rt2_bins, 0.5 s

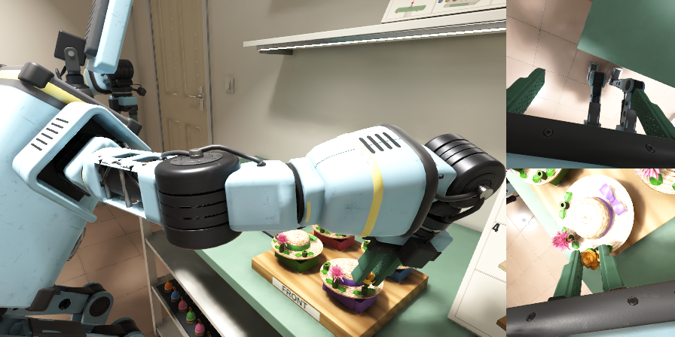R 308 -709 102, -5 40 -92, 79 -55 -28, 22. L 366 215 205, 0 0 -100, 0 -100 0, 110. Base. Camera -104 -849 407, 69 65 -31, 68 -73 0

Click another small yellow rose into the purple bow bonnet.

0 129 129 146 128 128 128 252 128 128 128 128 128 128 0 128 128 128
